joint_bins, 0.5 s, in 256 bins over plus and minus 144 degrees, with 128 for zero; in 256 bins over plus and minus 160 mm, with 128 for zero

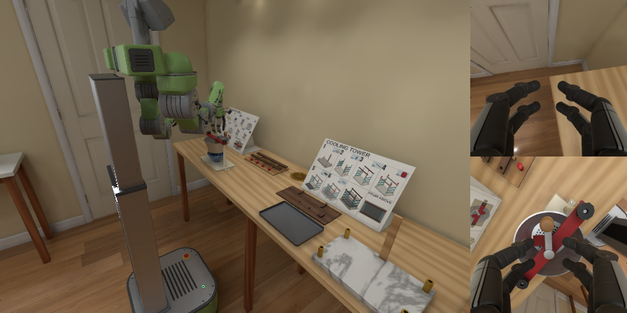R joints -48 52 27 32 125 140 -45, 488 257 235, 2 0 -100, -78 -63 -2, 41, tips 18 -29 146, 18 28 146, -18 29 146, -18 -30 146. L joints 60 -13 63 70 136 101 -104, 310 694 199, 11 60 -79, 98 -18 0, 25, tips 18 21 147, 18 -20 147, -18 -20 147, -18 20 147. Torso joints 735. Base. Camera -192 -956 668, 50 76 -41, 83 -55 1

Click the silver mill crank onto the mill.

135 110 141 146 128 123 123 89 128 127 128 128 128 129 128 128 128 128 128 128 128 128 128 128 128 128 128 50 128 128 128 128 128 128 128 128 128 128 128 128 128 128 128 128
